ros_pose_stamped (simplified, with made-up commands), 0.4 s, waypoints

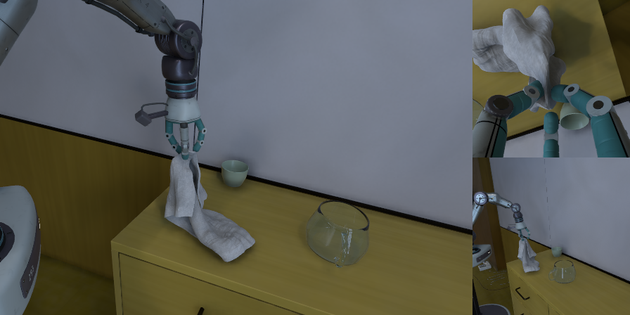R 424 132 934, 11 4 -99, 26 96 7, 20, tips 0 -13 125, 6 4 122, -26 15 123. Camera 229 -391 1180, 49 77 -41, 87 -48 13
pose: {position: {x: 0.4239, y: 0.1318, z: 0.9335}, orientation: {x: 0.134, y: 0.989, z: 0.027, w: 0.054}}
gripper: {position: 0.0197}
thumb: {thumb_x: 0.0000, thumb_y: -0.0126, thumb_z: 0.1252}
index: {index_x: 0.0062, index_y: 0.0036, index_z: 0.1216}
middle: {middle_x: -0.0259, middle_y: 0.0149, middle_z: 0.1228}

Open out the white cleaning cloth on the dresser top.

pose: {position: {x: 0.3605, y: 0.2014, z: 0.8413}, orientation: {x: 0.132, y: 0.990, z: 0.025, w: 0.031}}
gripper: {position: 0.0042}
thumb: {thumb_x: 0.0000, thumb_y: -0.0069, thumb_z: 0.1229}
index: {index_x: 0.0000, index_y: 0.0003, index_z: 0.1181}
middle: {middle_x: -0.0262, middle_y: 0.0146, middle_z: 0.1227}
